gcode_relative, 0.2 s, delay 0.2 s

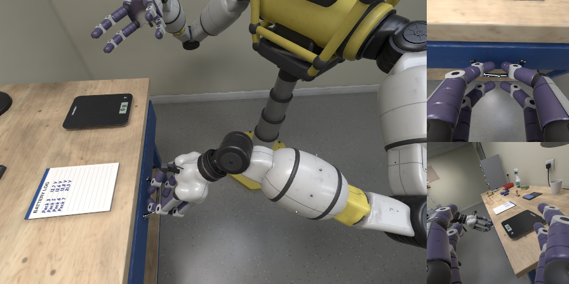R 662 -298 361, 72 69 -9, 63 -70 -33, 202, tips 29 -117 235, 29 116 235, -29 116 235, -29 -116 235. L 848 154 41, 59 -36 -72, -52 -85 0, 13, tips 29 20 235, 29 -19 235, -29 -19 234, -29 19 234. Camera 869 450 692, -38 -46 -80, -79 61 3

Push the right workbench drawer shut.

T1 G91 G1 X-0.1 Y0.0 Z0.0
T2 G91 G1 X9.3 Y-6.0 Z-0.7 A-0.6 B-0.9 C0.5 S15.0
